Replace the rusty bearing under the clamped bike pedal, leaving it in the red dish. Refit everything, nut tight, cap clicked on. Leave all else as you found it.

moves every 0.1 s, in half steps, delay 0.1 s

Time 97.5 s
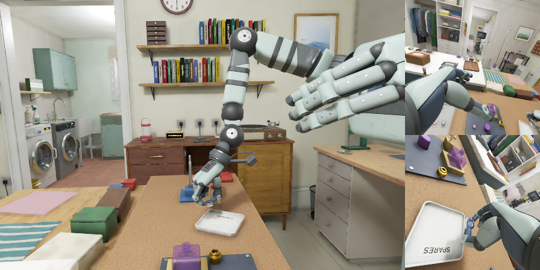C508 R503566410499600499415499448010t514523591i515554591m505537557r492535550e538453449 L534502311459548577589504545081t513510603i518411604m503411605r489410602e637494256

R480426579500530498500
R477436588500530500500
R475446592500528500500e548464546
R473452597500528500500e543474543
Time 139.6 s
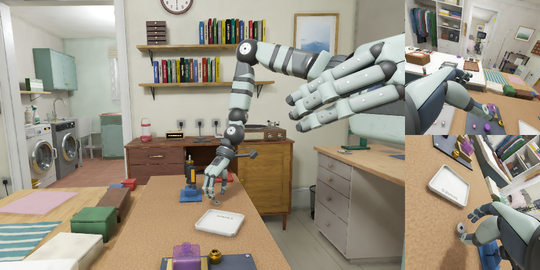C508 R512576436500600500425500433035t513515604i520563605m505563605r492534555e543462470 L534502311459548577589504545081t513510603i518411604m503411605r489410602e637494256

R500530498
R500526500
R502516500
R502506501
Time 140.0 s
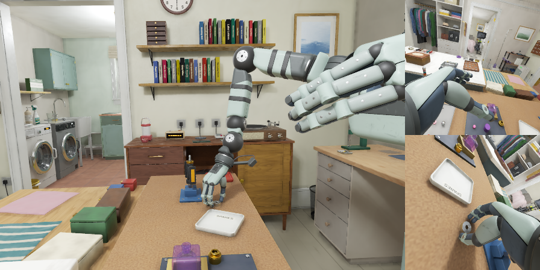C508 R511581436500600499425500433036t512515604i520563605m505563605r492534555e541467470 L534502312459548577589504545081t513510603i518411604m503411605r489410602e637494256

R502504501
hold
hold
Rt500502500i500499500m500499500
Rt500505500i500495500m500496500
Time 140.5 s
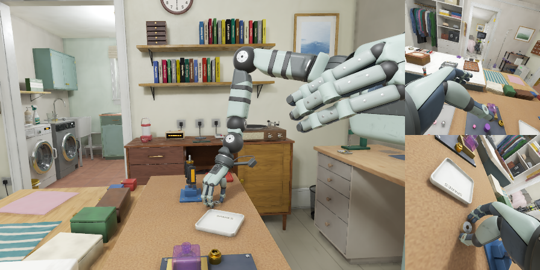C508 R511581436500600500425500433036t512515604i520563605m505563605r492534555e541467469 L534502311459548577589504545081t513510603i518411604m503411605r489410602e637494256

hold
Ri500495500m500496500
Rt500505500i500495500m500496500
Rt500505500i500495500m500496500
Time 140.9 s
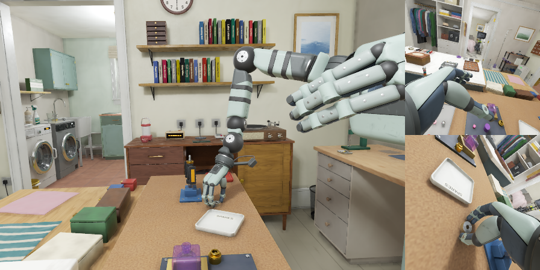C508 R511581436500600500425500434030t512516605i520558605m505559605r492534555e541467469 L534502311459548577589504545081t513510603i518411604m503411605r489410602e637494256

Rt500506500i500495500m500496500
Ri500495500m500496500
Rt500507500i500495500m500496500
Rt500508499i500495500m500496500
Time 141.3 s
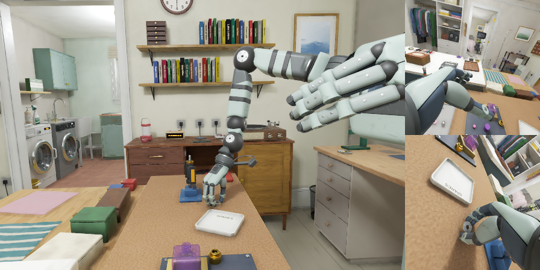C508 R511581436501600500425500433024t512516605i520552606m505554605r492534555e541467469 L534502311459548577589504545081t513510603i518411604m503411605r489410602e637494256

Rt500509499i500494500m500496500
Rt500505499i500499499m500496500
Rm500495500
Rt501506499i499497499m501500500
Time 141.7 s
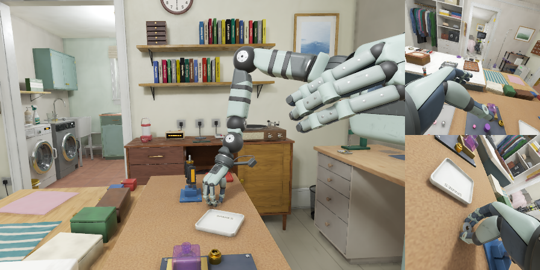C508 R511581436500600500425500433021t512517605i520550605m505550606r492534555e541467469 L534502311459548577589504545081t513510603i518411604m503411605r489410602e637494256

Rt501510498i499494499m500499499r500500499
Rt501512498i499493499m500498499r500500497
Rt501512498m500497499
R503502503
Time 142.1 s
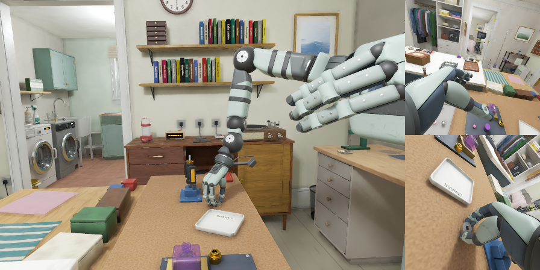C508 R511581436500600499425500433019t512518605i520549606m505550605r492534553e541467469 L534502311459548577589504545081t513510603i518411604m503411605r489410602e637494256

Rr500500498
R504498501
R504494501
R502482501500496500500t502511498m499497498r500500498
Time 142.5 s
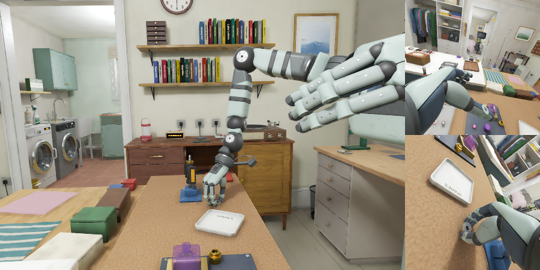C508 R511580436500600499425500433019t512518605i521549606m506550606r492534551e541467470 L534502312459548577589504545081t513510603i518411604m503411605r489410602e637494256

R500468502500492500500
R501456504500480500500
R499450504500468500500
R494448508500464500500r500501499
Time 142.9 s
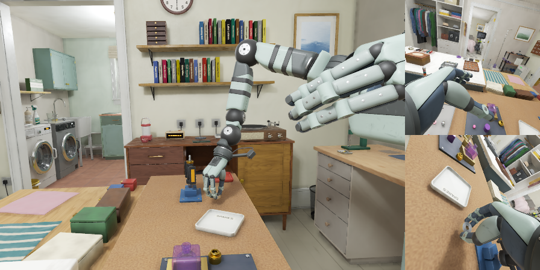C508 R511572436500600499436500423019t512518605i521549606m505550605r492534549e544459469 L534502312459548577589504545081t513510603i518411604m503411605r489410602e637494256

R489448513500464500500
R487450515500464500500
R485452516500462500500
R482452519500462500500
